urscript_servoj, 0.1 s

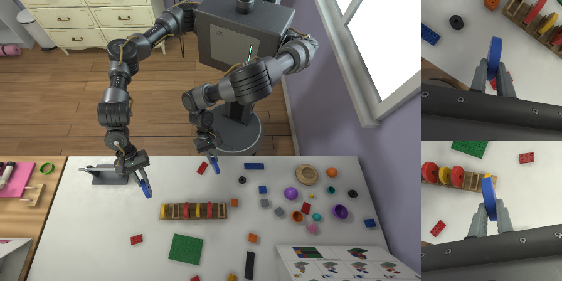R joints 99 10 -105 49 -51 19 -91, 764 -71 934, 35 42 -84, 77 -64 0, 16. L joints 113 -10 -129 100 -75 2 64, 539 113 864, 35 42 -84, 77 -64 1, 16. Torso joints 642. Base. Camera 817 268 1692, -39 -22 -90, -46 89 -2
servoj([1.7266, 0.1691, -1.8272, 0.8610, -0.8952, 0.3271, -1.5881]) # right
rq_move(219) # right
servoj([1.9732, -0.1716, -2.2446, 1.7464, -1.3110, 0.0347, 1.1183]) # left
rq_move(219) # left
set_torso([0.642])
set_base([0.000, 0.000, 0.0000])

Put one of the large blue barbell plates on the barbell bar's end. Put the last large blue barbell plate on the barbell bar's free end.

servoj([1.7279, 0.1802, -1.8228, 0.8757, -0.8949, 0.3219, -1.5866]) # right
rq_move(255) # right
servoj([1.9744, -0.1756, -2.2432, 1.7453, -1.3137, 0.0373, 1.1202]) # left
rq_move(255) # left
set_base([0.001, 0.000, -0.0751])
